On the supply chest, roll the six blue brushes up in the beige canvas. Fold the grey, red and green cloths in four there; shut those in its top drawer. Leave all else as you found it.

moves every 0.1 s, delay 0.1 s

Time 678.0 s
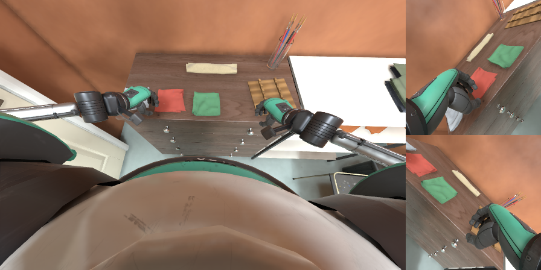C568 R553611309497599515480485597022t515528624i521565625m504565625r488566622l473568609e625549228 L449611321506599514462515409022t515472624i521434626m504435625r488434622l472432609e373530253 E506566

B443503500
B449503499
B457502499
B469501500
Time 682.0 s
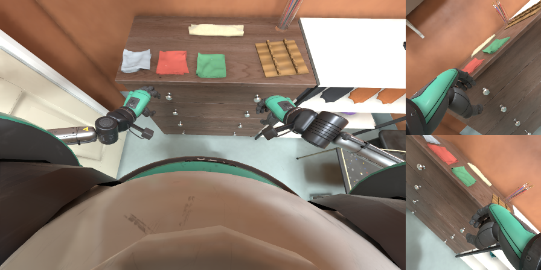C571 R552611303497599513480487597022t515528624i521565625m504565625r488566622l473568609e623551218 L449618322511588546475547415050t515486624i521421626m504421625r488421622l473418610e374540248 E506566

L501512506511496496500
L501512506511497496500
L501512506511497497500
L501513506511496497500
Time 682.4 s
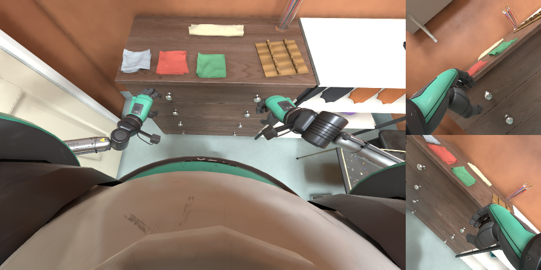C571 R552611303497599513480487597022t515528624i521565625m504565625r488566622l473568609e623552218 L450622325513580559481560422050t515486624i521421626m504421625r488421622l473418610e376549247 E506566

L502513507511496497500
L502513507510496498500
L502513507510496499500
L502513507511496499500
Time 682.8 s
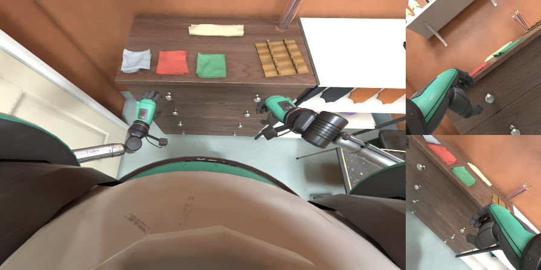C571 R552611303497599513480487597022t515528624i521565625m504565625r488566622l473568609e623552218 L450628328512569571488572432050t515486624i521421626m504421625r488421622l473418610e381560245 E506566

L502514507512497499500
L502514507511497499500
L502514508511496498500
L502514508511496498500
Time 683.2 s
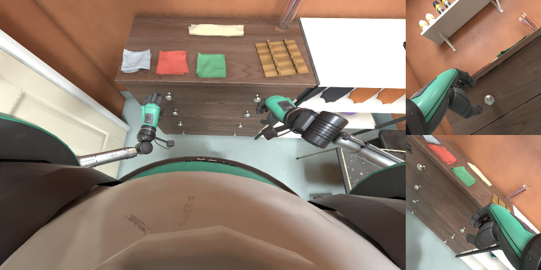C571 R552611303497599513480487597022t515528624i521565625m504565625r488566622l473568609e623552218 L451633332510556583492583445050t515486624i521421626m504421625r488421622l473418610e388571245 E506566

L502514508511497499500
L502514507510497499500
L502513507509497499500
L502510507507497499500
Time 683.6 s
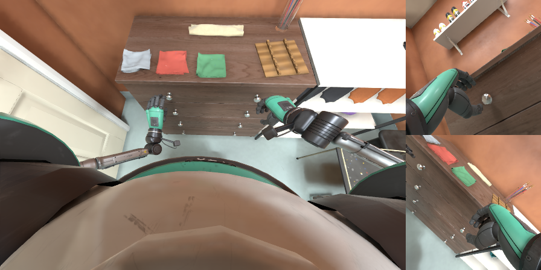C571 R552611303497599513480487597022t515528624i521565625m504565625r488566622l473568609e623552218 L452639336506540592497592461050t515486624i521421626m504421625r488421622l473418610e401583247 E506566

L502509505506497499500
L501508504505498500500
L501506503504499500500
hold
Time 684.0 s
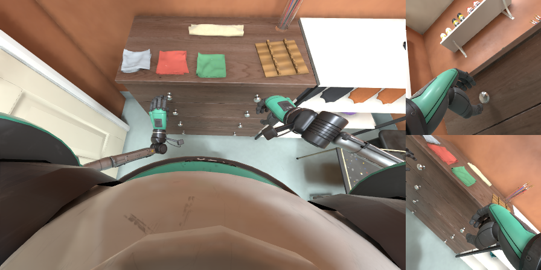C571 R552611303497599513480487597022t515528624i521565625m504565625r488566622l473568609e623552218 L452642338504533594498595467050t515486624i521421626m504421625r488421622l473418610e407587248 E506566

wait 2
L500500500
L500500501
L501501503
L501502504
